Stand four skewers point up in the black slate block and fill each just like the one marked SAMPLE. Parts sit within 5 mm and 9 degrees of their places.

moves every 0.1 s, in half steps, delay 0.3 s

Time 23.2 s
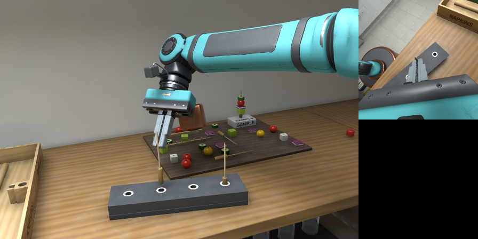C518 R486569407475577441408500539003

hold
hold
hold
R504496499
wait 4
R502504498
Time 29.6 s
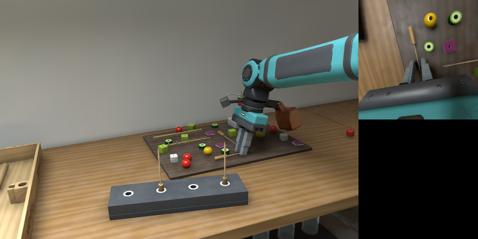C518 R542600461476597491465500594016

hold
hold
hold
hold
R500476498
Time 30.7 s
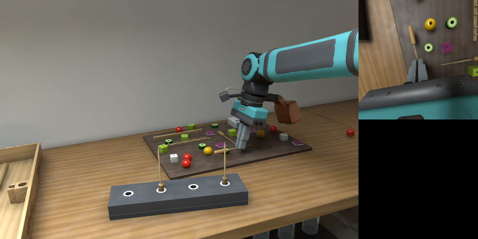C518 R540593460478597497461494592003

R477460466542478485500
R476464462542476485500
R474468463541476483500
R473468461539478484500
R473470459539478482500
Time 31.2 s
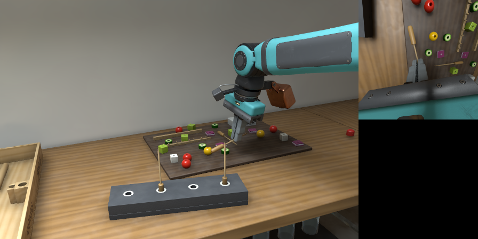C518 R535584453487596524444473578003

R473470457539478480500
R470472455538478478500
R470474453538480478500
R470474453538480476500
R470474453538482476500
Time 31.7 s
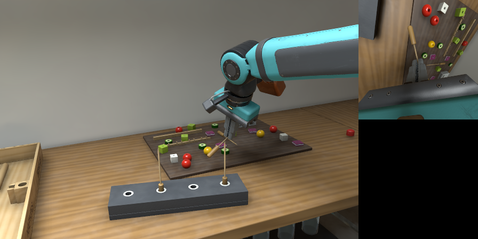C518 R530579446494589546429464561003

R469474451535482474500
R467476452535482472500
R467478450535484470500
R467478450535484470500
R467478448535486470500
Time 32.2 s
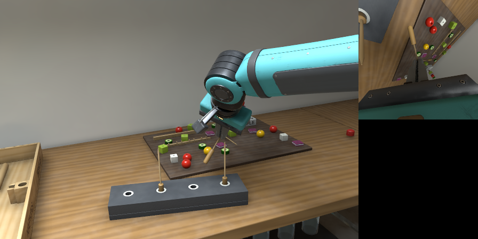C518 R522574435503572569414466538003

R466480446535486470500
R464482444534488468500
R464484444534488466500
R463486442534490466500
R464488444530492469500
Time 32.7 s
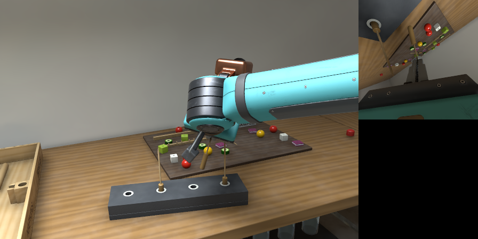C518 R516571425509553584406477524003

R466492446529494472500
R469498451523496475500
R475502456518496480500
R478504464512498487500
R486504470
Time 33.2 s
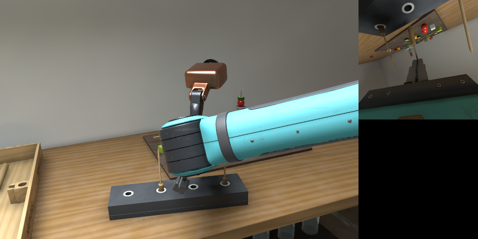C518 R508569414513531594401495515003

R490504482
hold
hold
hold
hold
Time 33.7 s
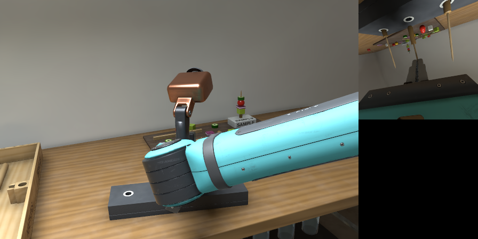C518 R505570409514525596401500514003

R502502498
R501510496502500500500
R501516496
R502520498
R502524498
R504528499
R504528497
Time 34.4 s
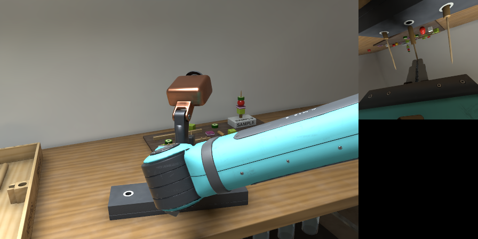C518 R505572409514525596401500514003

R502524498
R502518498
R502512498
hold
hold
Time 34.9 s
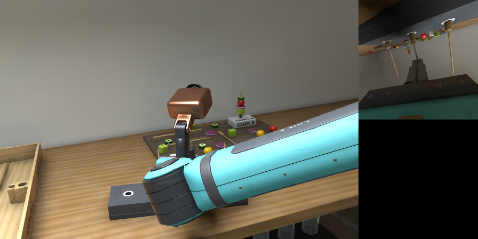C518 R504579409514525596401500514003

hold
R502498500500500500513
hold
hold
hold
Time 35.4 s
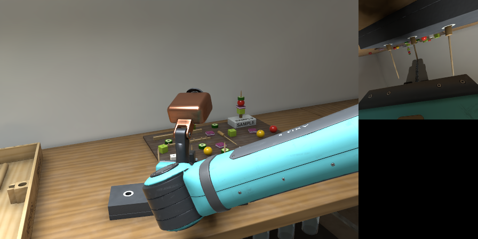C518 R505579409514525596401500514009

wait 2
R501478484
R500458469
R504426460498498500500
R516408468494496499500
R538406504485490497500
R560422545479486496500
